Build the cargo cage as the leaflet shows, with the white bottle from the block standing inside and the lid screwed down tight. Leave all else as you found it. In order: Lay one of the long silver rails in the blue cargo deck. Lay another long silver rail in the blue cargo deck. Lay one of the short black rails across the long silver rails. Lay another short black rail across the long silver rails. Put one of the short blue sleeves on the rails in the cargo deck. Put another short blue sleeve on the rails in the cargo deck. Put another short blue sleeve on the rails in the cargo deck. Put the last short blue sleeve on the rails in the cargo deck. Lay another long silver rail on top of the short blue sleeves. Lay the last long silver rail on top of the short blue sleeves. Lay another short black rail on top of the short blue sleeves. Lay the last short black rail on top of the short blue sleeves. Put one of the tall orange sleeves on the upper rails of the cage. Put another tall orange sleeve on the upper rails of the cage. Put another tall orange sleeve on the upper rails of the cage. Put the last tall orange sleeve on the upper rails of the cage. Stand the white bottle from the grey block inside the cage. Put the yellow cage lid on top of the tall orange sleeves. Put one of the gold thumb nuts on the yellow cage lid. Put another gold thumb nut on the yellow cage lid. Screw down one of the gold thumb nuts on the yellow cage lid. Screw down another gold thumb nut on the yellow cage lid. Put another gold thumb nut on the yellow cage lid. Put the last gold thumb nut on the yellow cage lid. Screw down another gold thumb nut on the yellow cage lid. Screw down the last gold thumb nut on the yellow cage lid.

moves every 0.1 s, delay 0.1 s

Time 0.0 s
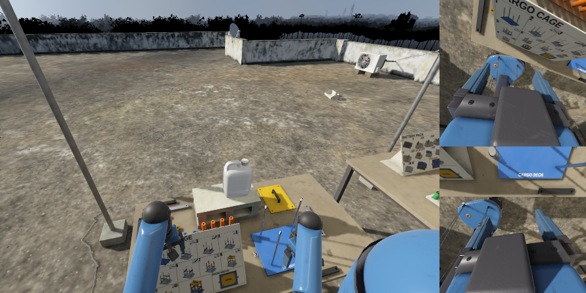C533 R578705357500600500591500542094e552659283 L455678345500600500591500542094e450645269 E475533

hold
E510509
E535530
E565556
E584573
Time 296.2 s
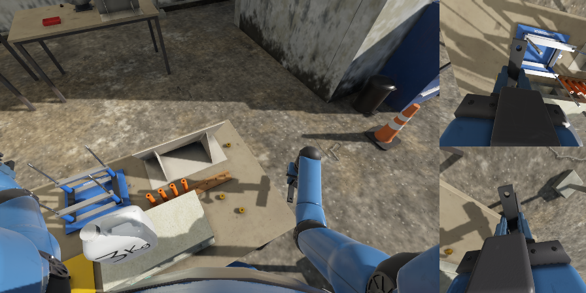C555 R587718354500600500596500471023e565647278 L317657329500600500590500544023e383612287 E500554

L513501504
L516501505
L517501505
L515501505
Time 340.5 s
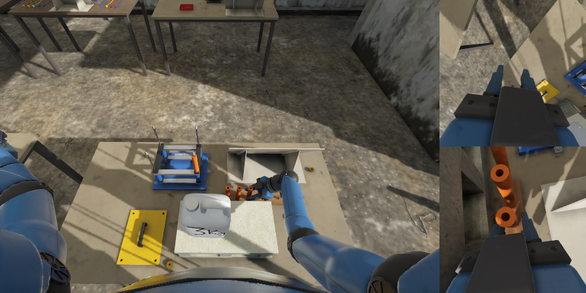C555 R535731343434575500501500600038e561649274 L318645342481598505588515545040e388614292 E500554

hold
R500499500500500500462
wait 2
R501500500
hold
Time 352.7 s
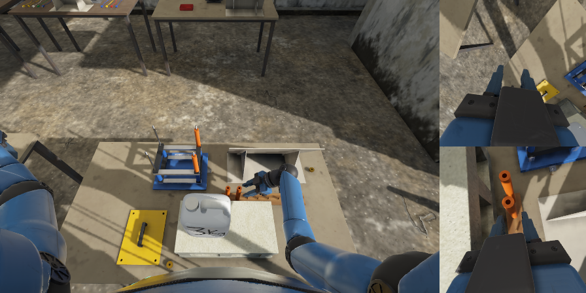C555 R530720344434575500500500600038e559651269 L318645342481598505588515545040e388614292 E500554

hold
R500500500
hold
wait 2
R496504500
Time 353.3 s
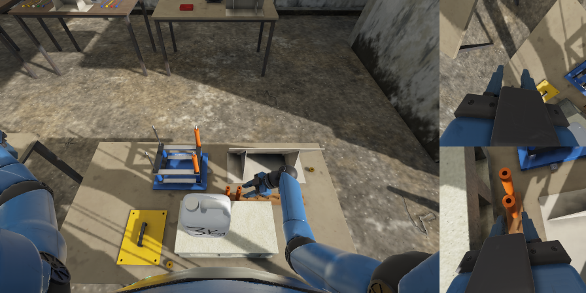C555 R530721343434575500500500600038e558651268 L318645342481598505588515545040e388614292 E500554

R491510501500501500500
R487515501
R486517500
R487516500
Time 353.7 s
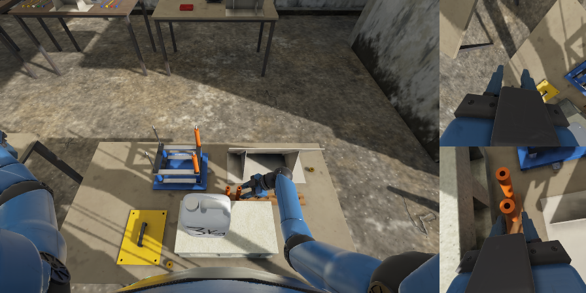C555 R526726344434575500501500600038e558651270 L318645342481598505588515545040e388614292 E500554

R490514500
R493510500
R496506500
hold
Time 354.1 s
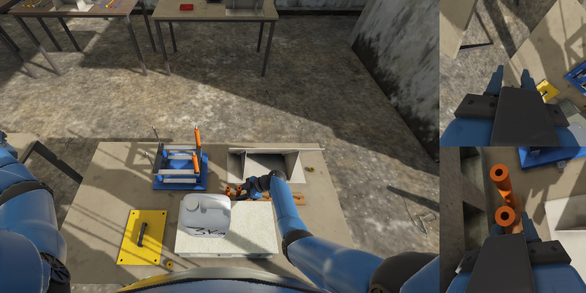C555 R522732344434575500501500600038e557650273 L318645342481598505588515545040e388614292 E500554

hold
R500500500501500500462
hold
R500499499500500500500
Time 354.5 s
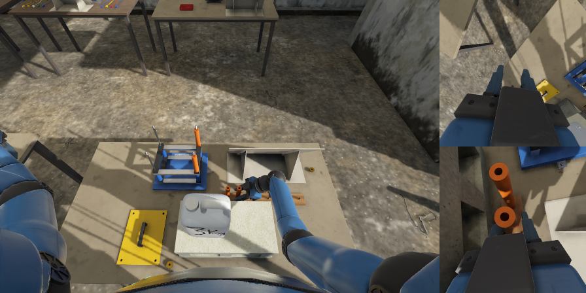C555 R521732344434575501501500600036e557650273 L318645342481598505588515545040e388614292 E500554

hold
R500500500
hold
hold
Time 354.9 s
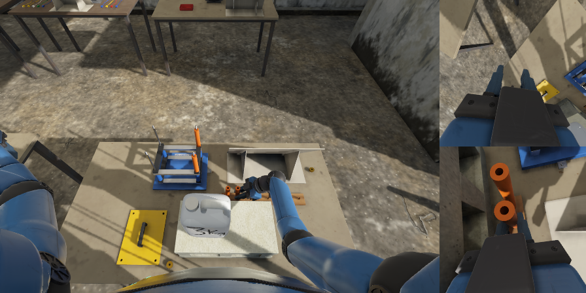C555 R521732344434575501501500600021e557650273 L318645342481598505588515545040e388614292 E500554

hold
R500489500
R500477500
R500467500
R500460501
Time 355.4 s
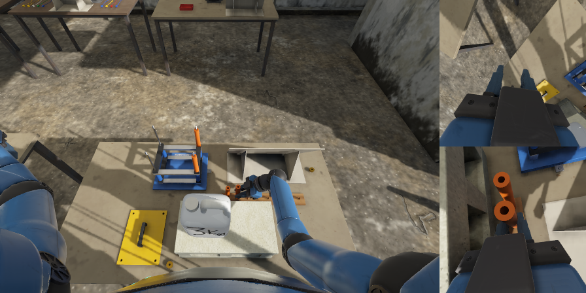C555 R521727344434575501501500600021e556651270 L318645342481598505588515545040e388614292 E500554

R501453504501499501500
R502449508502497501500
R502448512502496502500
R501448516503494503500
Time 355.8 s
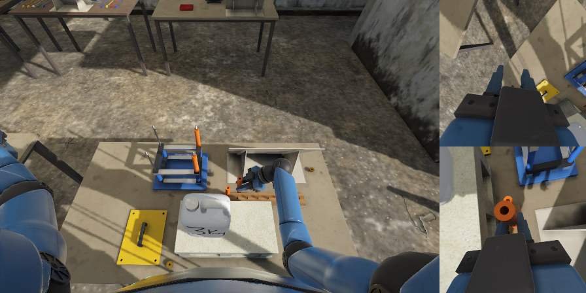C555 R522707346434575501500498600021e556652266 L318645342481598505588515545040e388614292 E500554

R499449518504493504500
R496449519504492504500
R493450520505490505500
R492451522507489505500
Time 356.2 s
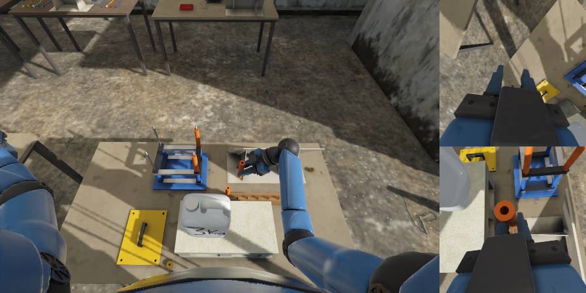C555 R522685353431572499490492599021e557649274 L318645342481598505588515545040e388614292 E500554

R494453525507490504500
R496454529508492502500
R501459533509495499500
R506464537509498495500
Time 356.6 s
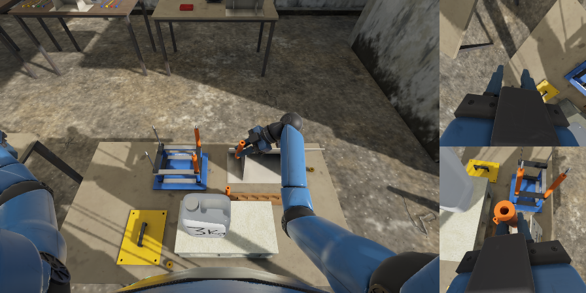C555 R519664364427569496476480595021e558643289 L318645342481598505588515545040e388614292 E500554

R509469542508501493500
R509472546507505492500
R504471548509507496500
R499469547511508500500
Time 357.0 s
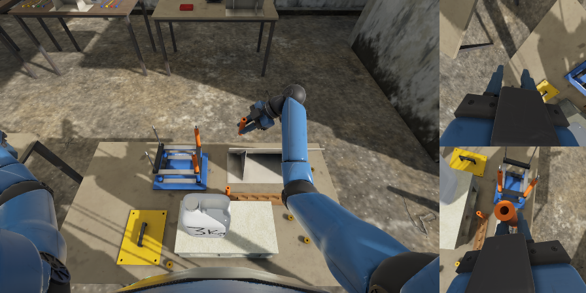C555 R522650383434575505475472592021e558632304 L318645342481598505588515545040e388614292 E500554

R499467545513510503500
R502466542515511504500
R505468537515510504500
R507471531513509503500
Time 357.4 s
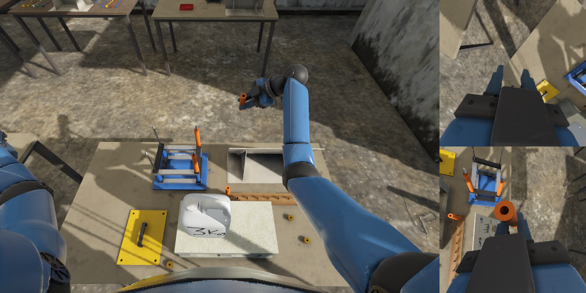C555 R522635402435570527488454588021e558624312 L318645342481598505588515545040e388614292 E500554

R507476524510508502500
R505481518508506502500
R502489510
hold
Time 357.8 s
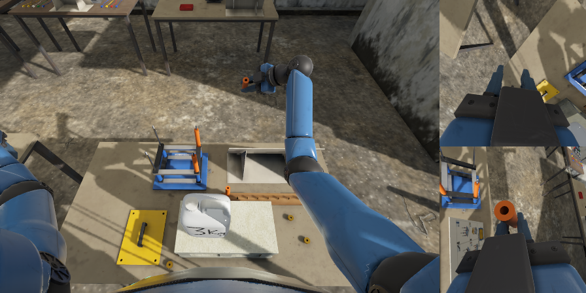C555 R525625414436562545499441580021e559621315 L318645342481598505588515545040e388614292 E500554

hold
hold
R501500499
hold
hold
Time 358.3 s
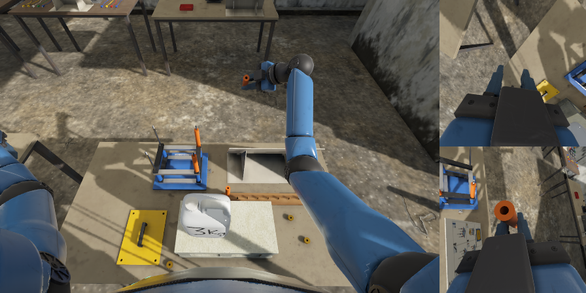C555 R525624415436562546500440580021e559621315 L318645342481598505588515545040e388614292 E500554

R501500499
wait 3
B500501500
B498505500
B497510500
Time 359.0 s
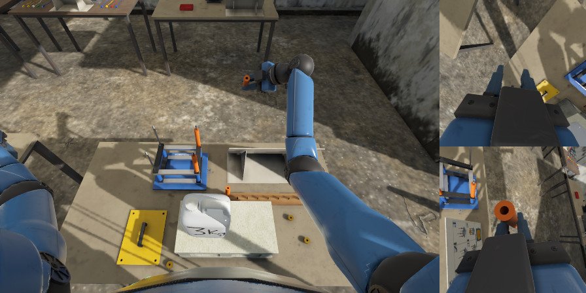C555 R525624414436562546500440580021e559621315 L318645342481598505588515545040e388614292 E500554

B495515500
B493520500
B491525500
B490529500
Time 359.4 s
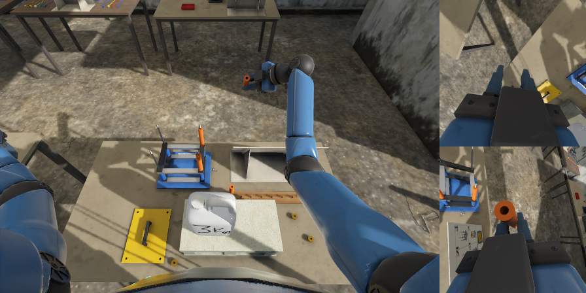C555 R525624414436562546500440580021e558621314 L317644342480598505588515545040e387614292 E500554

B489533500
B488536500
B487539500
B486542500
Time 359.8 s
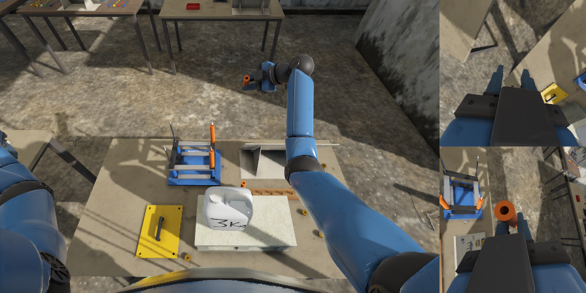C555 R525624414436562546500440580021e559621315 L318645342481598505588515545040e388614292 E500554

B485545500
B484547500
B484548500
R499499499 B484549500
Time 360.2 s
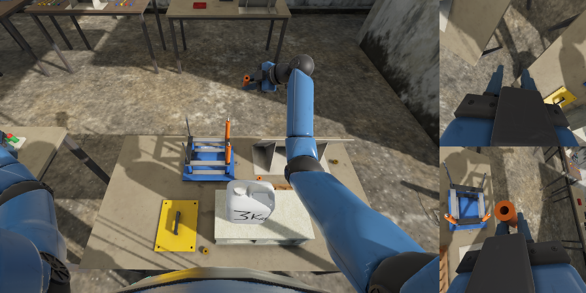C555 R525624414436562546500440580021e559621315 L318645342481598505588515545040e388614292 E500554

B484549499
B484548499
B484547500
B484546500
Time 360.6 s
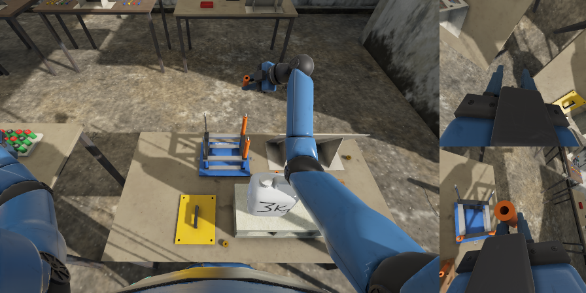C555 R525624414436562546499440580021e559621315 L318645342481598505588515545040e388614292 E500554

B485544500
B486541500
B487538500
B488535500
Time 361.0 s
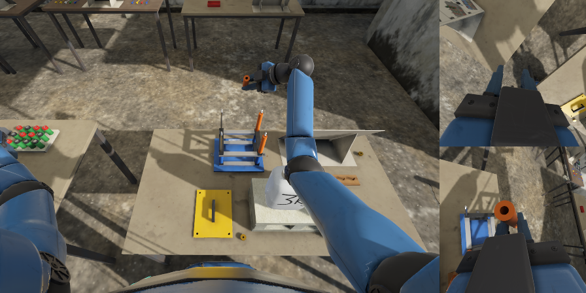C555 R525624415436562546499440580021e559621315 L318645342481598505588515545040e389614292 E500554

B490531500
B491527500
B492523500
B494518500
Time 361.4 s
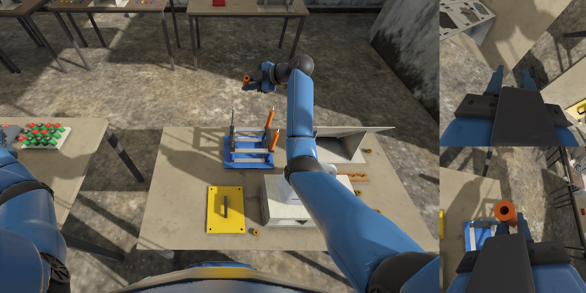C555 R525624414436562546499440580021e559621315 L318645342481598505588515545040e389614292 E500554

B496513500
B498507500
hold
hold
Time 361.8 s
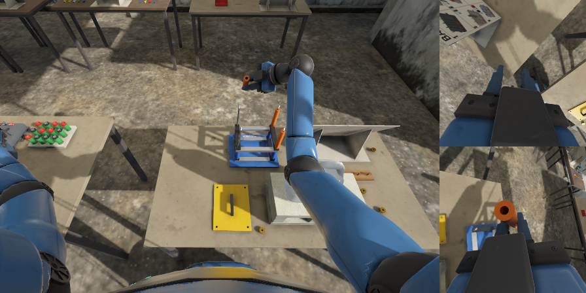C555 R525624415436562546499440580021e560621315 L318645342481598505588515545040e389614292 E500554

hold
hold
hold
hold
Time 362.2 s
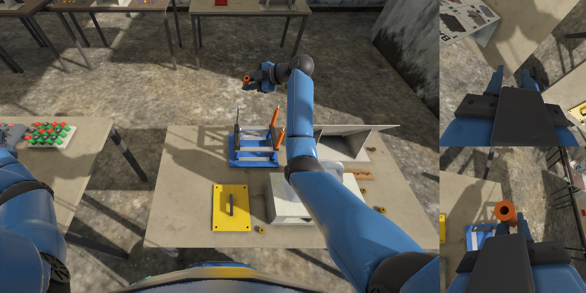C555 R525624414436562546500440580021e558621315 L317645342481598505588515545040e387614292 E500554

hold
hold
hold
hold
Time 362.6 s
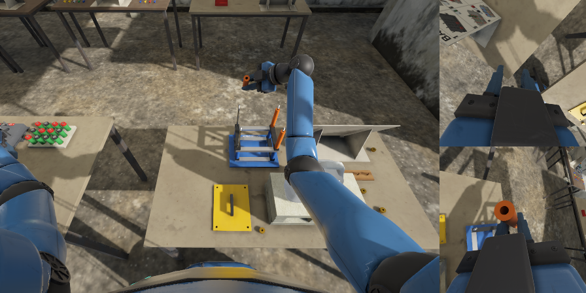C555 R525624414436562546499440580021e559621315 L318645342481598505588515545040e388614292 E500554

R500503498498502501500
R499507497495505502500
R498511496494507502500
R499512496493508503500
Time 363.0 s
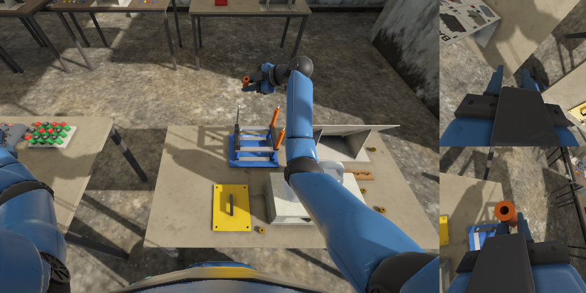C555 R525626414437562546503443582021e558622314 L318645342481598505588515545040e388614292 E500554

R499515495491509504500
R499517495490510504500
R499518494490512504500
R499519493490513504500
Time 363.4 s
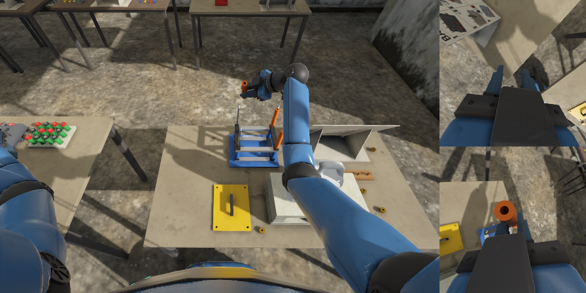C555 R525633412440565546518455587021e557625311 L318645342481598505588515545040e388614292 E500554

R499518492490513504500
R499518492489512505500
R500519492489513505500
R500519491490513505500
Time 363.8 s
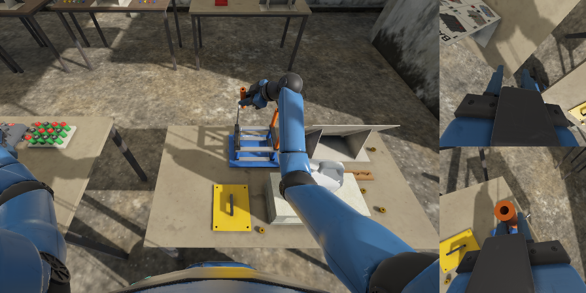C555 R524641409445569547538471588021e556630307 L318645342481598505588515545040e388614292 E500554

R500517491491513504500
R500517492491512504500
R500515493492511504500
R500513493493510503500
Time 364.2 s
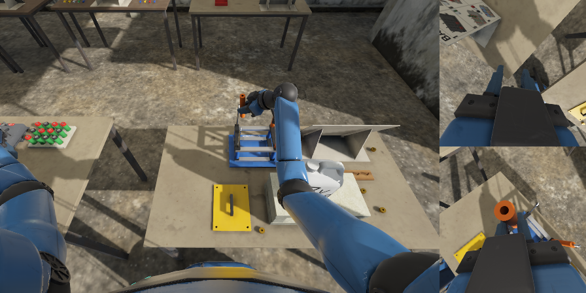C555 R524649405449572547556486582021e555634302 L318645342481598505588515545040e388614292 E500554

R500510494494509502500
R500509494495507502500
R500507495496506502500
R500505497497505502500
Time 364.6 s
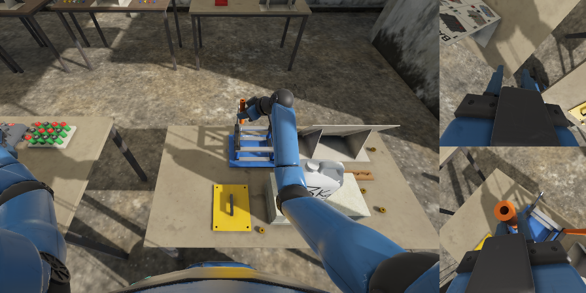C555 R524654403453575547567496574021e554636299 L318645342481598505588515545040e388614292 E500554

R500503498
R500502498499501500500
hold
hold
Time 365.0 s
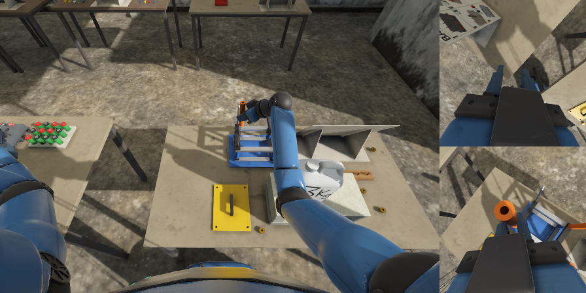C555 R524656402453575547571500571021e554637298 L318645342481598505588515545040e388614292 E500554

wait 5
R500499500
hold
hold
hold
R500501500501500501500
R500503499502501502500
R500504499502501502500
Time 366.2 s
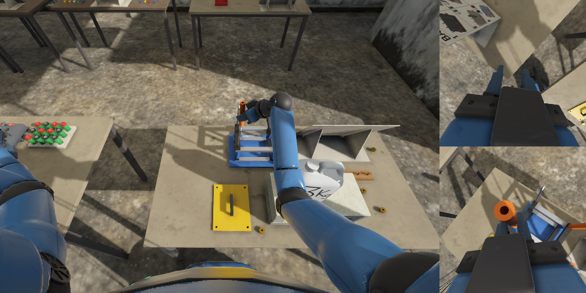C555 R524657402453575547571500570021e554637298 L318645342481598505588515545040e388614292 E500554

R500503499502500502500
R500502499
hold
R500501499
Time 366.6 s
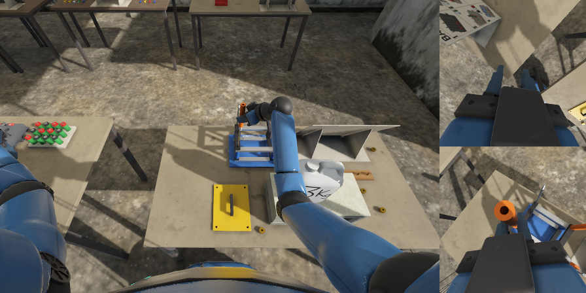C555 R524658401452573549571500570021e554638296 L318645342481598505588515545040e388614292 E500554

hold
R500502500
R500503500
R500503500
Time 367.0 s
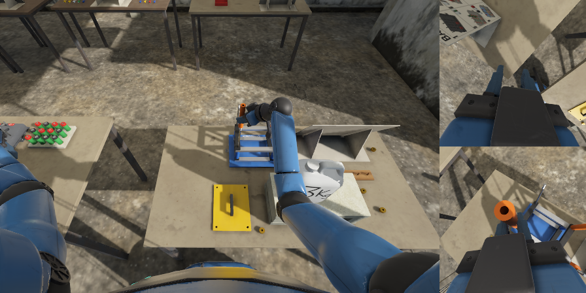C555 R524659401452573549571500570021e554639296 L318645342481598505588515545040e388614292 E500554

R501504500
R501504500
R500504499
hold
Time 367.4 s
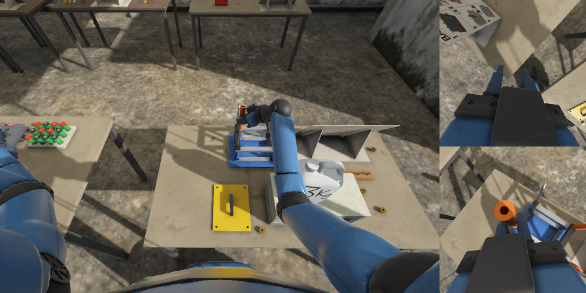C555 R524661401452573549571500570021e554639296 L318645342481598505588515545040e388614292 E500554

hold
hold
R500505500
R500512500
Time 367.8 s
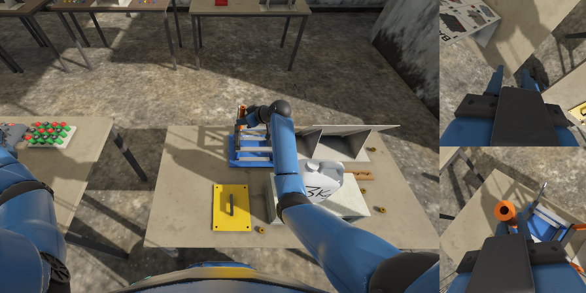C555 R524661401452573549571500570021e554639295 L318645342481598505588515545040e388614292 E500554

R500518500
R501523500
R501530499
R500535500
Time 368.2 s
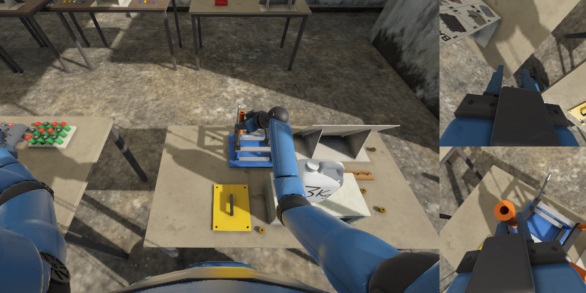C555 R524670401452573549571500570021e554640294 L318645342481598505588515545040e388614292 E500554

R500538500
R500537500
R500534500
R500530500
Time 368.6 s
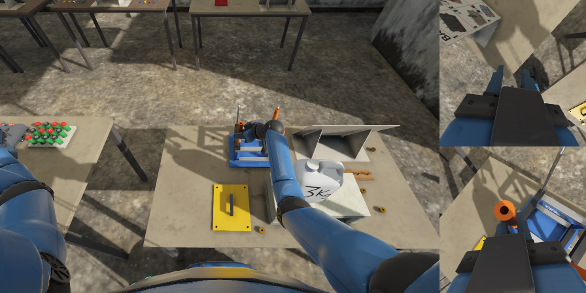C555 R524687401452573549571500570021e554641293 L318645342481598505588515545040e388614292 E500554

R500525500
R500519500
R500512500500500500500
R500507500
